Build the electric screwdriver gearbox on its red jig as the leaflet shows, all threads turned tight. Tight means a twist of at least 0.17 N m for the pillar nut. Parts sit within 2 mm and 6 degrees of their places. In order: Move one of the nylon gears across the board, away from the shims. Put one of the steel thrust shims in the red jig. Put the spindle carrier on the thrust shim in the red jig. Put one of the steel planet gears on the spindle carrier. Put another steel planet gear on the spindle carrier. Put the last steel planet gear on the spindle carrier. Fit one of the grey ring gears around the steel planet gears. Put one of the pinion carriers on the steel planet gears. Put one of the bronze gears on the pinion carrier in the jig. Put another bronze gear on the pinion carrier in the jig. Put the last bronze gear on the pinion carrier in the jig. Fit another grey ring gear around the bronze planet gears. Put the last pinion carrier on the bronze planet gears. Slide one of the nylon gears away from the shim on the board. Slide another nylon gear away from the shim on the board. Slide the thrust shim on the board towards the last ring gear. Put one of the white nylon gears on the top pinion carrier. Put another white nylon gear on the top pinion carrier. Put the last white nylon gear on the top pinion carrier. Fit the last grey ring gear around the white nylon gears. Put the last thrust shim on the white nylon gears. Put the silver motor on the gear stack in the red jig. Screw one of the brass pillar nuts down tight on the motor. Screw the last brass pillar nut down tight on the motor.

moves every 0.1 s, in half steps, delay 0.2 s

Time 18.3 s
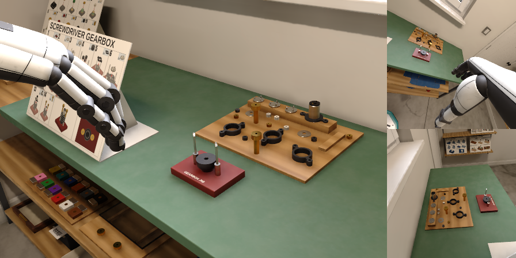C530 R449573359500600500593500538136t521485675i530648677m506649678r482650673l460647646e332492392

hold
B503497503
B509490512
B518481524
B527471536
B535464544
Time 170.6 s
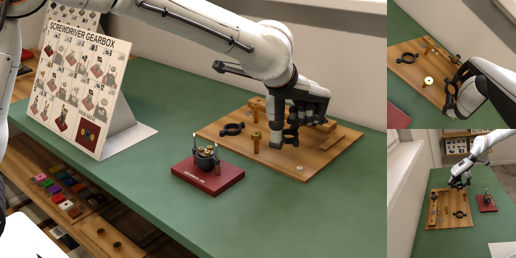C530 R543631449502600501561499580023t524537654i524598656m509564589r486561580l469560572e439524385

R405470485500476503500
R407472485499476504500
R407474485499476504500
R409480486498476503500
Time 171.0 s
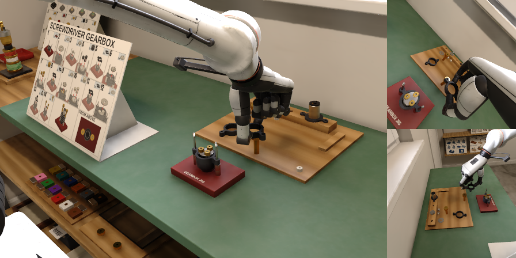C530 R523625446502600502546497589023t524537654i524598656m509564589r486561580l469560572e424518379

R416488486499478504500
R438502490499484504500
R463514493499490504500
R484514498
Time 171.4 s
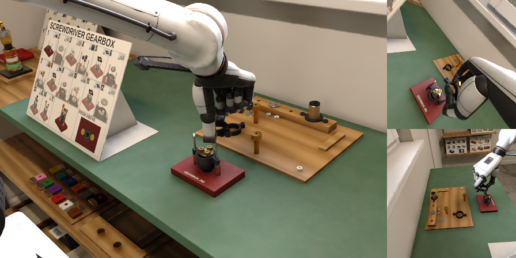C530 R504621443502600501531498595023t524537654i524598656m509564589r486561580l469560572e410516373

R496504499
hold
hold
R498500499
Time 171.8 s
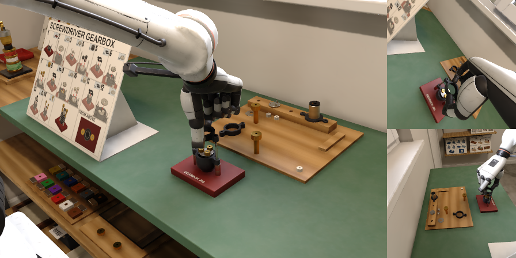C530 R499623442501600501526499596023t524537654i524598656m509564589r486561580l469560572e409516373

R497502500
R499508502
R500512500
R500510497
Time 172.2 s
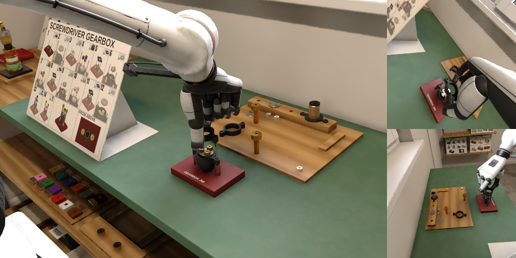C530 R499623442500600501526499596023t524537654i524598656m509564589r486561580l469560572e409516373

hold
hold
R500498500
hold
hold
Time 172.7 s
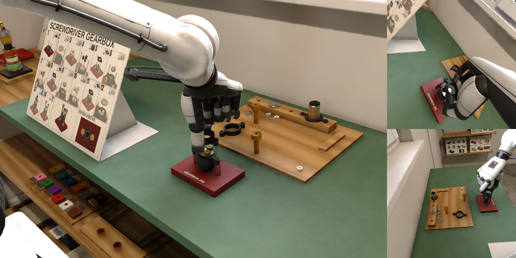C530 R499625442500600501526499596023t523537654i524598656m509564589r486561580l469560572e410516373

hold
R500500500
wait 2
R500498500
hold
R498504499
R498514499
R500516500
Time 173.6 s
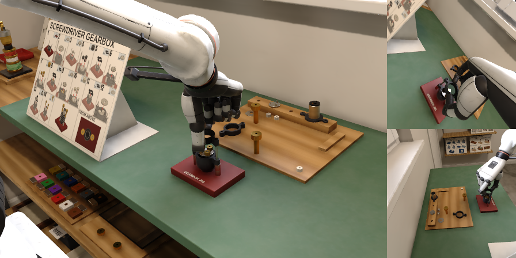C530 R499625442500600501526499596023t523537654i524598656m509564589r486561580l469560572e410516373

hold
hold
hold
R501510498
R501520498
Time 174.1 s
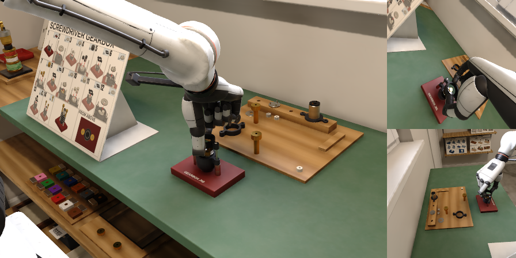C530 R499628442500600501526499596023t523537654i524598656m509564589r486561580l469560572e411516374

R501522498
R500514500
R500508500
hold
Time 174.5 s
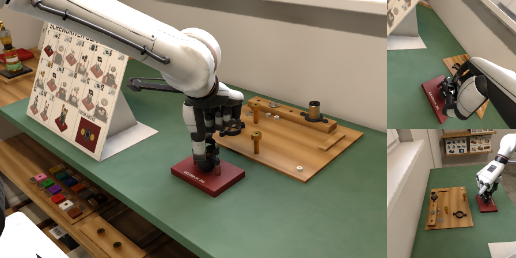C530 R499631442500600501526499596023t524537654i524598656m509564589r486561580l469560572e413516374

hold
hold
R500498500
R500496500
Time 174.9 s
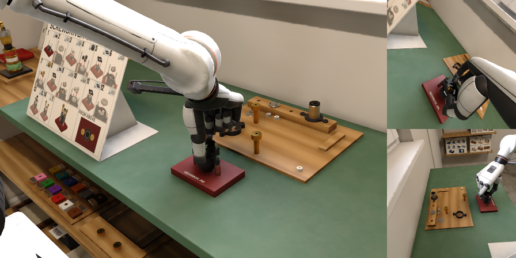C530 R499631442500600501526499596023t524537654i524598656m509564589r486561580l469560572e413516375

R500500500
R502504501
hold
hold
